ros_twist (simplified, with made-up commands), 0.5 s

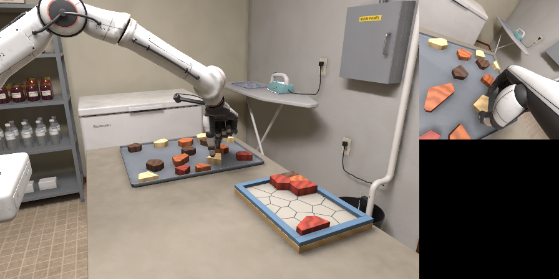R 789 117 901, 0 -1 -100, 61 79 -1, 37, tips 21 26 176, 21 107 178, 9 62 105, -14 57 94, -30 55 85. Base. Camera 382 -844 1283, 35 88 -32, 93 -38 -2

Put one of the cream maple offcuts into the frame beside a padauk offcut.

twist: {linear: {x: -0.002, y: 0.003, z: -0.001}, angular: {x: 0.01, y: 0.00, z: 0.01}}
gripper: {position: 0.037}
thumb: {thumb_x: 0.000, thumb_y: 0.000, thumb_z: 0.000}
index: {index_x: 0.000, index_y: 0.000, index_z: 0.000}
middle: {middle_x: 0.000, middle_y: 0.000, middle_z: 0.000}
ring: {ring_x: 0.000, ring_y: 0.000, ring_z: 0.000}
little: {little_x: 0.000, little_y: 0.000, little_z: 0.000}
cmd_vel: {linear: {x: 0.000, y: 0.000}, angular: {z: 0.000}}
